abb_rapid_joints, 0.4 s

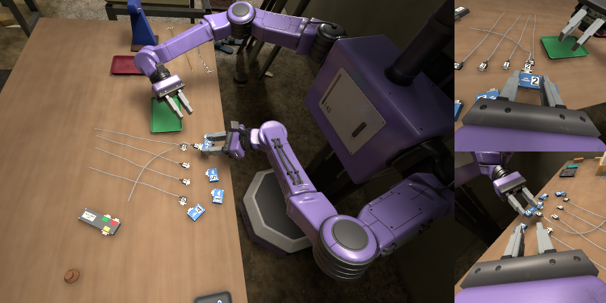R joints 87 46 74 58 125 116 -148, 538 -218 93, -37 85 -37, 92 40 1, 28. L joints 91 17 71 116 0 76 75, 484 -100 57, 73 -41 -54, -48 -88 1, 44. Torso joints 663. Camera 625 302 705, -25 -48 -84, -95 30 11
T_ROB_R: MoveAbsJ [87.4,45.5,74.0,58.2,125.4,115.5,-148.2], vmax, fine, tool0;
T_ROB_R: g_MoveTo 27.9;
T_ROB_L: MoveAbsJ [91.2,16.8,70.6,115.5,-0.3,75.9,74.7], vmax, fine, tool0;
T_ROB_L: g_MoveTo 43.7;
Set_torso [662.9];

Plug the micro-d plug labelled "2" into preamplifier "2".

T_ROB_R: MoveAbsJ [87.9,45.2,73.7,56.6,124.5,117.7,-149.5], vmax, fine, tool0;
T_ROB_L: MoveAbsJ [93.5,5.0,69.5,109.5,-1.1,100.2,79.2], vmax, fine, tool0;
T_ROB_L: g_MoveTo 33.9;
